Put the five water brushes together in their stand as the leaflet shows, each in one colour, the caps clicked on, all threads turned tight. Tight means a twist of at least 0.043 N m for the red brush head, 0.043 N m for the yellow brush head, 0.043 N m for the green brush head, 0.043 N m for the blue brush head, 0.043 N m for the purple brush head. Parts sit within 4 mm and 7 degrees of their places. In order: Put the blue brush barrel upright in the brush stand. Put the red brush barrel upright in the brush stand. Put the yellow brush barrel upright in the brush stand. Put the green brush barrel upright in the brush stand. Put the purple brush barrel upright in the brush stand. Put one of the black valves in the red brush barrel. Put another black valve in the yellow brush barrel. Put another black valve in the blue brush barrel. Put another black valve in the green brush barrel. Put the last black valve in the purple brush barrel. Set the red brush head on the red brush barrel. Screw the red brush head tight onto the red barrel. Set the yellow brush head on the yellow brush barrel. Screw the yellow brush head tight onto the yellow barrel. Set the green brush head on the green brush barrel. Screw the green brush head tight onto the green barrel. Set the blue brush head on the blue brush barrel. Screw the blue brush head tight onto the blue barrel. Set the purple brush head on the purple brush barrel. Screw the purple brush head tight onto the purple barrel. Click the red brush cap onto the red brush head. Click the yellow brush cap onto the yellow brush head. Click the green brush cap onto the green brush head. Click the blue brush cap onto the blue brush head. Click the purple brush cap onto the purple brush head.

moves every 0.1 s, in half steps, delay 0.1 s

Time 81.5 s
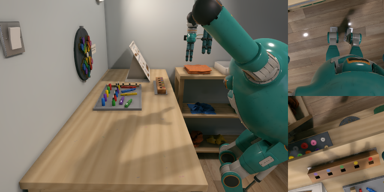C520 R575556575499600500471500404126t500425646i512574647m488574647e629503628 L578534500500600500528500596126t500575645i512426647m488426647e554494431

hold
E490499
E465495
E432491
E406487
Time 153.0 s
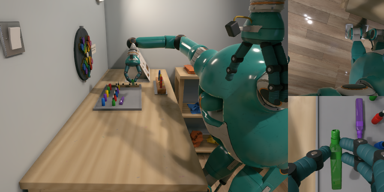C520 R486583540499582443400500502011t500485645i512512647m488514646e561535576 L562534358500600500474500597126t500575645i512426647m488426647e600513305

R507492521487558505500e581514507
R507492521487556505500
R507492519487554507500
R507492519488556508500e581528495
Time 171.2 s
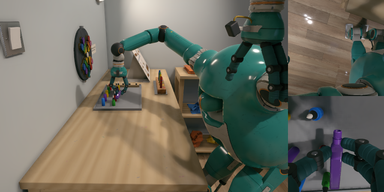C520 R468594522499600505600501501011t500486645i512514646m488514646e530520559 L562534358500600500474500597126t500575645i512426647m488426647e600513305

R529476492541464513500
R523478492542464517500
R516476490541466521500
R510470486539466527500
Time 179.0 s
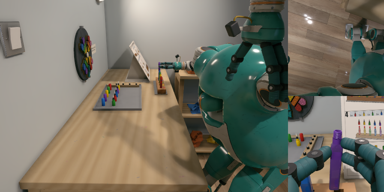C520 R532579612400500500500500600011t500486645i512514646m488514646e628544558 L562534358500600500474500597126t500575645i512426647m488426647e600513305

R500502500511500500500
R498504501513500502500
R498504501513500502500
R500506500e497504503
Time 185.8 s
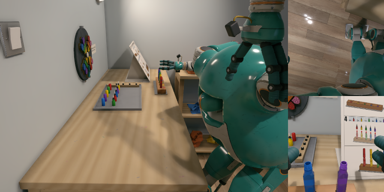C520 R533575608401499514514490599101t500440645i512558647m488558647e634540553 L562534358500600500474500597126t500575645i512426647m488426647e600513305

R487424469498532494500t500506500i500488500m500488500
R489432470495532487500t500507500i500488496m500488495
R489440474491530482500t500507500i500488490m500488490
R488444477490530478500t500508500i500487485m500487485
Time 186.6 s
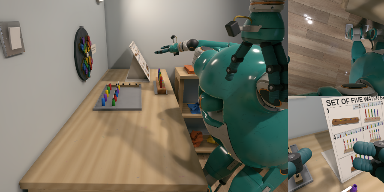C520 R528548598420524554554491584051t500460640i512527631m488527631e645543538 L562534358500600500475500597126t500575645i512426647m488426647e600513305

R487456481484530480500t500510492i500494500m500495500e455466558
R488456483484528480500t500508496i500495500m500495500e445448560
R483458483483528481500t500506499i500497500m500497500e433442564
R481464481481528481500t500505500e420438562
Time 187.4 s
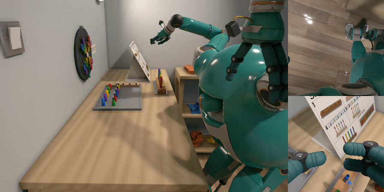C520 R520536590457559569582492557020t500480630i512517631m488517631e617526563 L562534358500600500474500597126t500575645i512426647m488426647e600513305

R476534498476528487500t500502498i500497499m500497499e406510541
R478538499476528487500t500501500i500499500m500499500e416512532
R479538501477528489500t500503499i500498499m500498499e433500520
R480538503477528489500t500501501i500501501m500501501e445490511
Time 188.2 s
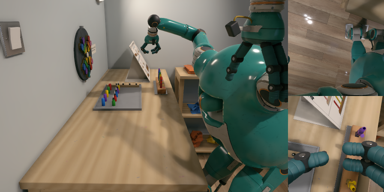C520 R511553590494586551597494522017t500482629i512516631m488516631e586526574 L562534358500600500474500597126t500575645i512426647m488426647e600513305

R484542503473528497500
R482542504474528499500
R482544504475526500500
R482546504475526502500e472522506
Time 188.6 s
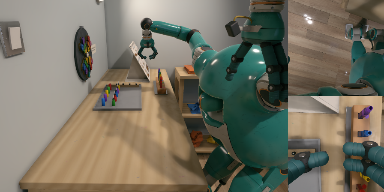C520 R508563590505594534600494503017t500482630i512516631m488517631e578526575 L562534358500600500474500597126t500575645i512426647m488426647e600513305

R482546502475528502500e470528506
R480548503475528502500
R480548503476528504500
R479550501477528506500
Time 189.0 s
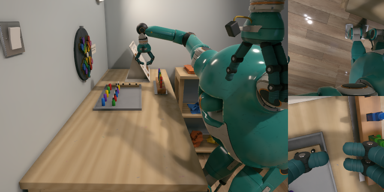C520 R504573590508599514598494484017t500482630i512516631m488517631e572530576 L562534358500600500474500597126t500575645i512426647m488426647e600513305

R476554498479530507500
R473554495480530509500
R466556489486532509500
R459560479494534506500
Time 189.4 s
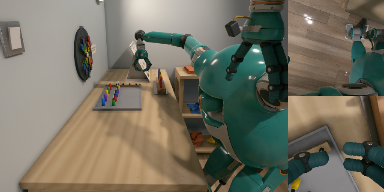C520 R498585589504600497593495463017t500482630i512516631m488517631e569533577 L562534358500600500474500597126t500575645i512426647m488426647e600513305

R456556471499532503500
R459548468501528502500
R472538474501522502500
R486532486501514502500
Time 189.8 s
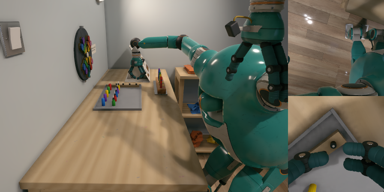C520 R489596583501600495582496443017t500482630i512516631m488517631e563534576 L562534358500600500474500597126t500575645i512426647m488426647e600513305

R496522495
hold
hold
hold
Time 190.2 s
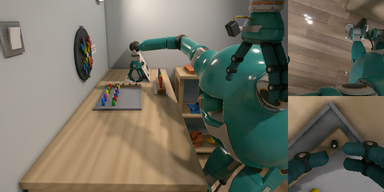C520 R488600582500600495579497439017t500482630i512516631m488517631e561534576 L562534358500600500474500597126t500575645i512426647m488426647e600513305

R501500502
R499504503
R499508503
R498510501
R500510500
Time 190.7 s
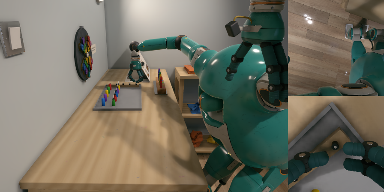C520 R488601582500600495579497439017t500482630i512516631m488517631e561534576 L562534358500600500474500597126t500575645i512426647m488426647e600513305

R500512500
R500512500
R500510500
R500510500
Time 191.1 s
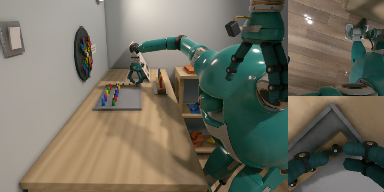C520 R488603582500600495580497439017t500482630i512516631m488517631e561535576 L562534358500600500474500597126t500575645i512426647m488426647e600513305

R500512500
R500510500
hold
R500500500
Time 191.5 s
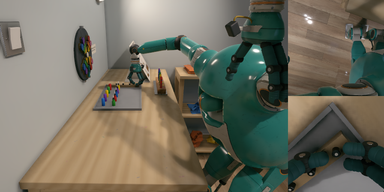C520 R488605582500600495580497439017t500483629i512516630m488517631e561535576 L562534358500600500474500597126t500575645i512426647m488426647e600513305

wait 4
R500500500t500499501
Rt500505501i500495500m500495500
Rt500505500
Ri500495500m500495500
Rt500503500i500495500m500495500
Rt500503500i500495500m500495500
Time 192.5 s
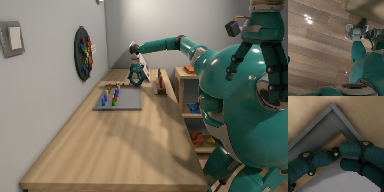C520 R488605582500600495580497439007t500487629i512511631m488512631e561535576 L562534358500600500474500597126t500575645i512426647m488426647e600513305

Rt500498500i500499500m500495500
R500502500t500498500i500501500m500495500
Rt500502499i500498499m500499499
R500502500t500504498i500496498m500499498
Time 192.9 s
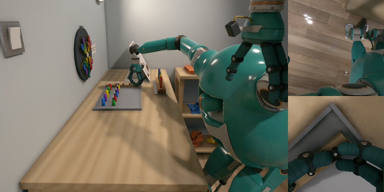C520 R488605582500600495580497439004t500487629i512510631m488506631e561535576 L562534358500600500474500597126t500575645i512426647m488426647e600513305

Rt500505498i500495498
R500502500i500495498m500499499
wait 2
R500504500
hold
R500502500
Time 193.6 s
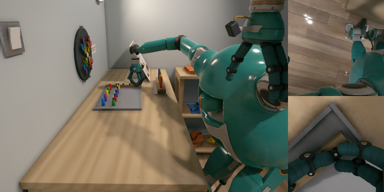C520 R488605582500600495580497439002t500488629i512510631m488505629e561535576 L562534358500600500474500597126t500575645i512426647m488426647e600513305

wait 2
R500492500
R500480500
R502462499501502502500
R505450496501506502500t500502499i500495498m500501500
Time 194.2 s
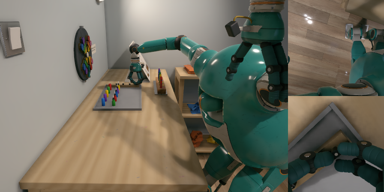C520 R488603582500600495580497440002t500489629i512510631m488505629e561535576 L562534358500600500474500597126t500575645i512426647m488426647e600513305

R523444486500512500500t500501500i500496498m500501501
R541444473500520500500
R559448462498528501500t500502499i500496498
R569454455498532501500
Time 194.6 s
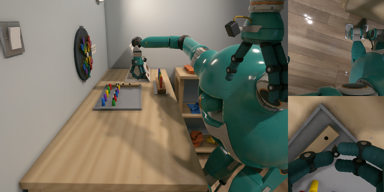C520 R492591579499600496574498433002t500488630i512510631m488506630e567535577 L562534358500600500474500597126t500575645i512426647m488426647e600513305

R572458451500534500500t500503498i500495497m500499499
R570460452497534499500e564496496
R568458453497534499500t500504498
R569454455497534499500i500494497m500499500
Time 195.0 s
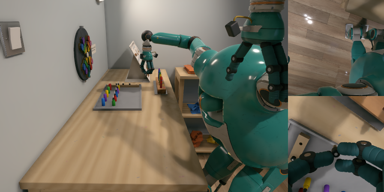C520 R507582569497600496555498417002t500489629i512510631m488505629e583536577 L562534358500600500474500597126t500575645i512426647m488426647e600513305

R564452458498532501500
R558454460498528501500m500499500
R551462465497522499500
R541476471499516498500
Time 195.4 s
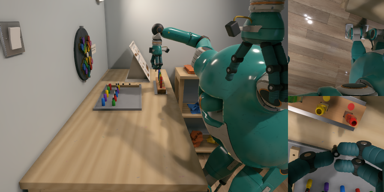C520 R521572560495600496534498406002t500489629i512510631m488505629e594535575 L562534358500600500474500597126t500575645i512426647m488426647e600513305

R525498481499510498500
R514512491497506499500t500503498i500495497m500501500
R505512496t500502499i500496498m500502501
hold
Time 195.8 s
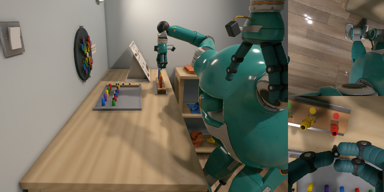C520 R527570556495600496525498403002t500489629i512510631m488504629e599536573 L562534358500600500474500597126t500575645i512426647m488426647e600513305

hold
hold
R501514504499500490500
R503526508496500482500
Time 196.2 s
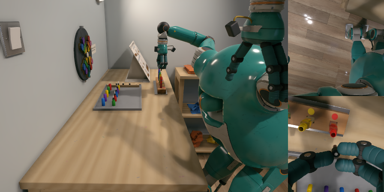C520 R528571556496600495525497403002t500489629i512510631m488506630e599536573 L562534358500600500475500597126t500575645i512426647m488426647e600513305

R502526506497500486500
R501520504
R503512501
hold
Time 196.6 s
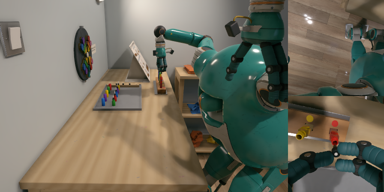C520 R528576557504600494525493403002t500489629i512510631m488506630e597535574 L562534358500600500474500597126t500575645i512426647m488426647e600513305

hold
hold
R499504498
R499508498499500498500
R500510500
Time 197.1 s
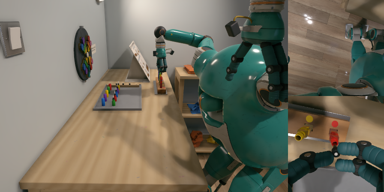C520 R528577556504600494525493403002t500489629i512510631m488506630e597535574 L562534358500600500474500597126t500575645i512426647m488426647e600513305

R498510501497500499500
R497510499
R497508499
R497506499
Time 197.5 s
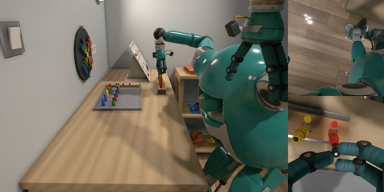C520 R528579556505600492525492403002t500489629i512510631m488506630e597536574 L562534358500600500474500597126t500575645i512426647m488426647e600513305

R497506499
R499508498
R500510500
R501512502
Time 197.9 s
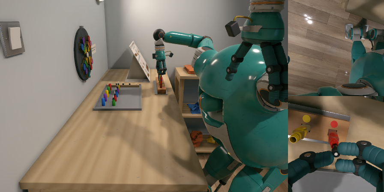C520 R527581556505600493525492404002t500489629i512510631m488506630e597536574 L562534358500600500474500597126t500575645i512426647m488426647e600513305

R501512502
R502512499
R502510499
hold
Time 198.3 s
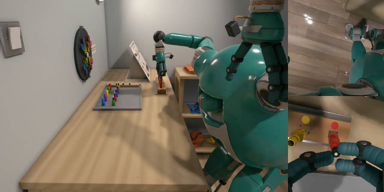C520 R528583556505600493525492404002t500489629i512510631m488506630e597537574 L562534358500600500474500597126t500575645i512426647m488426647e600513305

hold
Rt500501499
Rt500501500i500498499
Rt500499500i500501500
Rt500498500i500502500m500502500
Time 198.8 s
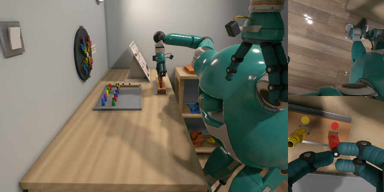C520 R528583556505600493525492404003t500488629i512510631m488506630e597537574 L562534358500600500474500597126t500575645i512426647m488426647e600513305

Rt500497500i500503500m500504500
Rt500496500i500504500m500505500
Rt500496500i500505500m500508501
hold
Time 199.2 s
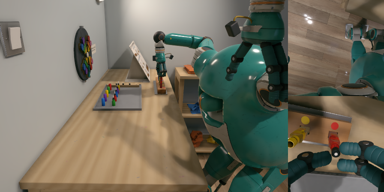C520 R528583556505600493525492404009t500485630i512513631m488509630e597537574 L562534358500600500474500597126t500575645i512426647m488426647e600513305

Ri500502499m500505500
hold
hold
R499492498m500501500
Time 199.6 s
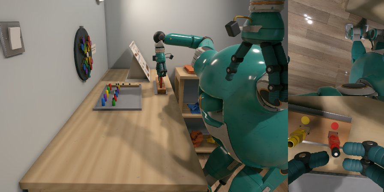C520 R528583556505600493525492404016t500483629i512516631m488516630e597537574 L562534358500600500474500597126t500575645i512426647m488426647e600513305

R497482499
R490472501500496500500
R477464506500492500500
R453470512501486502500
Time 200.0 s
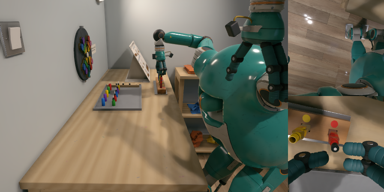C520 R527580556505600493526492404017t500482630i512516630m488517630e596536574 L562534358500600500474500597126t500575645i512426647m488426647e600513305

R432486518501480502500
R416506526501474504500
R410520534501470504500
R413532541501468504500
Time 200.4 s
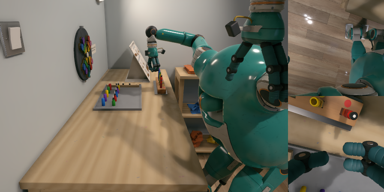C520 R513577560504600494539492408017t500482630i512516630m488517630e583534576 L562534358500600500474500597126t500575645i512426647m488426647e600513305

R415540549502466506500
R419542554502466506500
R422542555500466506500e437506495
R425542552500468506500e435504491
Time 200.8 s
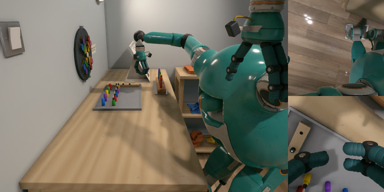C520 R495584570503600495561494421017t500482630i512516630m488517630e568533576 L562534358500600500474500597126t500575645i512426647m488426647e600513305

R429540546499472504500
R441540536501478504500
R454540527501484504500
R474536518501490504500
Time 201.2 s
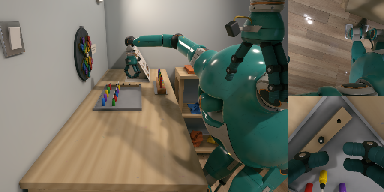C520 R480593580502600495576495435017t500482630i512516630m488517630e553532574 L562534358500600500474500597126t500575645i512426647m488426647e600513305

R488530508501494504500
R497520503
hold
hold
